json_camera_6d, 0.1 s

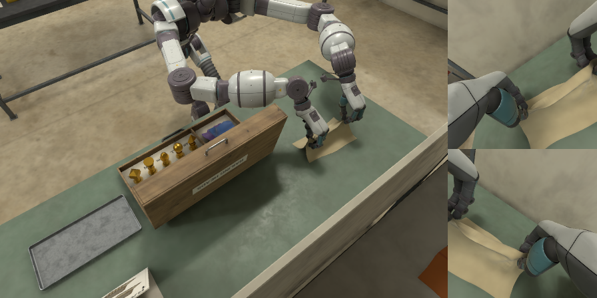R 368 -33 1239, 5 62 78, 58 62 -52, 0, tips 22 50 151, 30 68 154, 6 66 153. L 535 -134 1302, 4 61 79, -58 -64 51, 0, tips 23 -50 152, 30 -68 154, 6 -64 152. Base. Camera 1056, -4 -61 -79
{"right": {"position": [0.368, -0.033, 1.239], "rotation": [0.814, -0.478, 0.330, 0.579, 0.624, -0.525], "gripper": 0.000, "thumb": [0.022, 0.050, 0.151], "index": [0.030, 0.068, 0.154], "middle": [0.006, 0.066, 0.153]}, "left": {"position": [0.535, -0.134, 1.302], "rotation": [-0.817, 0.476, -0.327, -0.576, -0.636, 0.514], "gripper": 0.000, "thumb": [0.023, -0.050, 0.152], "index": [0.030, -0.068, 0.154], "middle": [0.006, -0.064, 0.152]}, "base": [0.000, 0.000, 0.000]}

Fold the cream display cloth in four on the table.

{"right": {"position": [0.366, -0.048, 1.224], "rotation": [0.811, -0.481, 0.332, 0.583, 0.622, -0.524], "gripper": 0.000, "thumb": [0.024, 0.069, 0.143], "index": [0.029, 0.054, 0.148], "middle": [0.006, 0.062, 0.150]}, "left": {"position": [0.533, -0.149, 1.285], "rotation": [-0.817, 0.476, -0.327, -0.576, -0.636, 0.514], "gripper": 0.000, "thumb": [0.024, -0.071, 0.143], "index": [0.029, -0.053, 0.147], "middle": [0.007, -0.060, 0.150]}, "base": [0.000, 0.000, 0.000]}
